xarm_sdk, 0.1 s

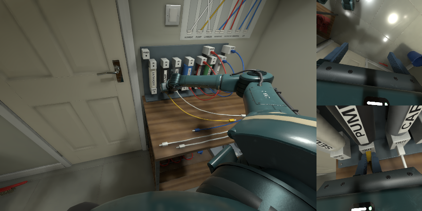R 611 -456 83, 68 -25 -69, -35 -94 -2, 13. L 301 378 210, 0 0 -100, 1 100 0, 110. Base. Head -34 38. Camera 102 -49 460, 65 -44 -62, -56 -83 0
right.set_servo_cartesian([611.1, -456.1, 82.7, -178.7, -46.2, -21.7])
right.set_gripper_position(104)
left.set_servo_cartesian([301.4, 378.0, 209.8, -179.7, 0.1, 179.6])
left.set_gripper_position(850)
base.move(0.0, 0.0, 0.0)
head.move(-33.9, 37.9)

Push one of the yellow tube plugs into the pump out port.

right.set_servo_cartesian([609.2, -454.4, 83.7, -178.5, -46.4, -21.7])
right.set_gripper_position(0)
left.set_servo_cartesian([300.9, 378.5, 209.7, -179.7, 0.1, 179.6])
base.move(-0.1, 0.1, 0.0)
